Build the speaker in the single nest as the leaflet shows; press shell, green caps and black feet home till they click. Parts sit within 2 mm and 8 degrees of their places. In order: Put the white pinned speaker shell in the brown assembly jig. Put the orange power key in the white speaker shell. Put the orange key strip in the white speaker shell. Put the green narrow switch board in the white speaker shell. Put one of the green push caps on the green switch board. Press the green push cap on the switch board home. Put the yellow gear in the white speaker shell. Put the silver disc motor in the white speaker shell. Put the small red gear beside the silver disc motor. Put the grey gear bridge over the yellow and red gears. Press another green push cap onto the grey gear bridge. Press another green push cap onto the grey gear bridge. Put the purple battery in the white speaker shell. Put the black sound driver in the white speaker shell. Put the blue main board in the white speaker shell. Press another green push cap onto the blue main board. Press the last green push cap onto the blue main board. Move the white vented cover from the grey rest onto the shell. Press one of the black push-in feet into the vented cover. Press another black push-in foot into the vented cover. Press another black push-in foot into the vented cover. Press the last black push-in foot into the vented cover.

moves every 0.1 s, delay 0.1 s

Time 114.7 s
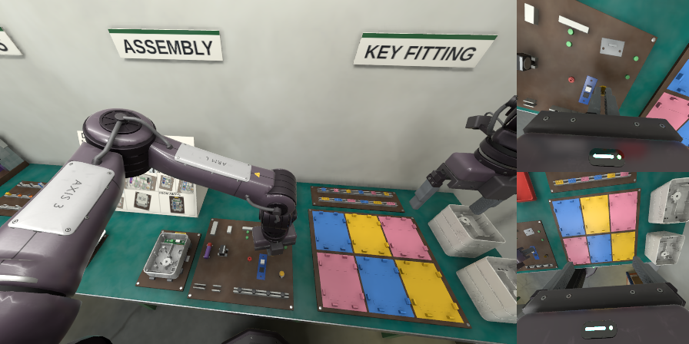C546 R598587310500600500599500489110e611503236 L505648312500600501599500514007e438547315

L441492495499505500500e446488490
L439497495499505500500e445490485
L438500495500505500500e443494479
L438501495500505500500e444496473
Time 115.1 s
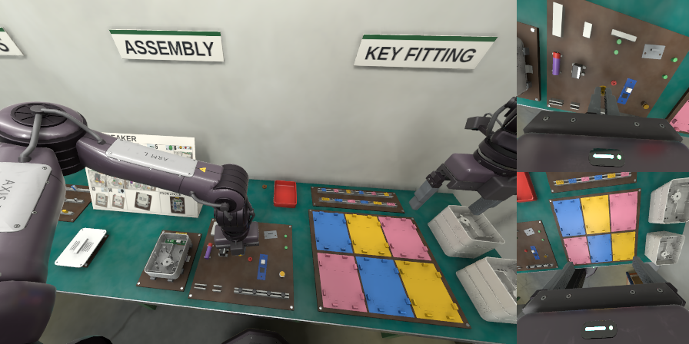C546 R598588310500600500599500489110e612503236 L483647311501600500600499507007e420544311

L438500495500505501500
L438499495500506501500
L438500495500506500500e446510452
L438500496500505500500e449514445
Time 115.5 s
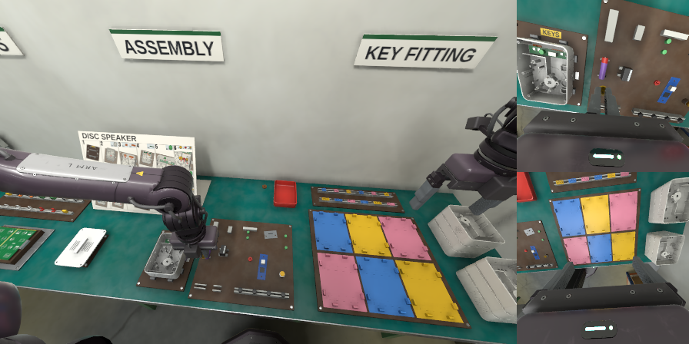C546 R598588310500600500599500489110e612503236 L453647309501600500600499498007e389545290

L443500495500504501500
L452500496500504501500
L466503497500503501500
L478505498500502500500
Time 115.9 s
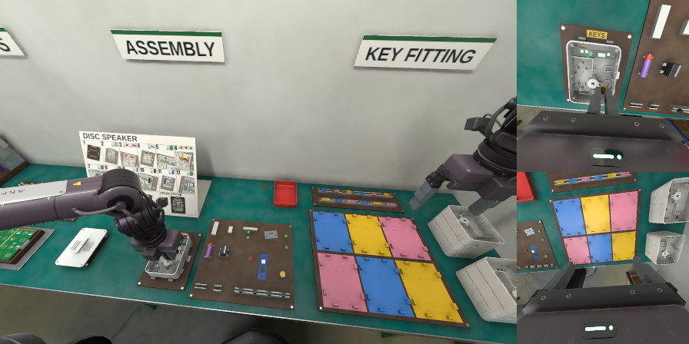C546 R598588310500600500599500489110e612503237 L433647308501600500600499492007e377549273

L489503499
hold
L500499500500500501500
hold
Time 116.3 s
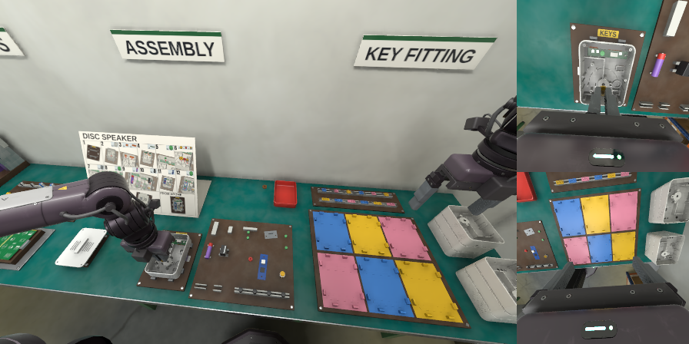C546 R598588310500600500599500489110e612503237 L429649308501600500600499491007e374551267

hold
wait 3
L501499498
hold
hold
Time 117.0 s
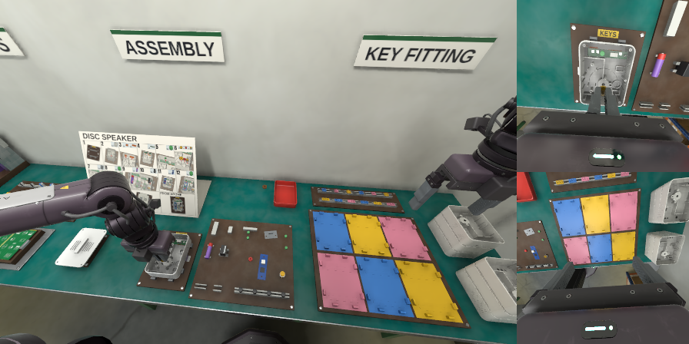C546 R598588310500600500599500489110e612503237 L429648307500600500600500491007e374551268

L500500500
hold
L500503499
L500509499
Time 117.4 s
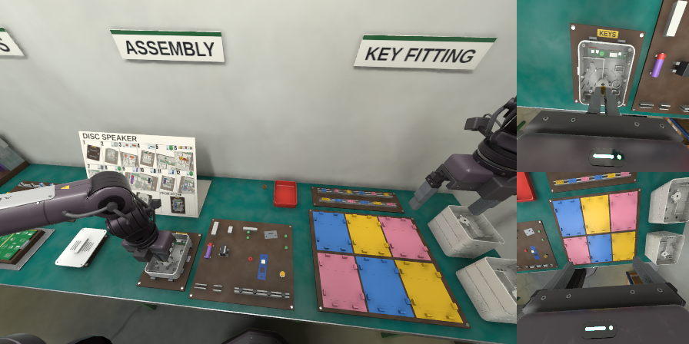C546 R598588310500600500599500489110e612503237 L429649308500600500600500491007e375551268

L500511499e500506503
L500507499
L500504499
L500504499
